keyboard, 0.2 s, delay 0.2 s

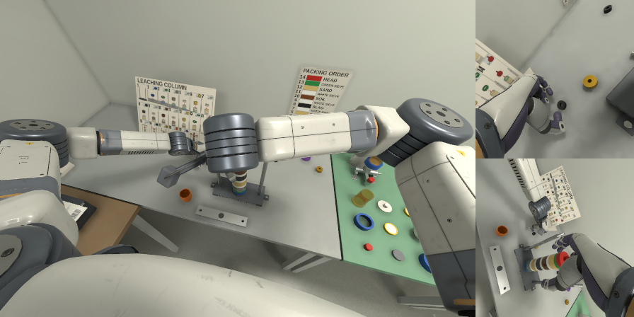R -33 358 267, 17 98 10, -43 -2 90, 73, tips 15 3 124, 24 91 126, 7 90 125, -10 41 66, -21 39 60. L -145 627 495, 0 100 0, -53 0 -85, 25, tips 16 -19 106, 16 -75 107, 6 -44 75, -10 -40 66, -22 -39 60. Base. Head 15 51. Camera 655, 0 78 63, 100 0 0

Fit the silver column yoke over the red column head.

R> a5 f45 s5 e6 j1 L> d1 f1
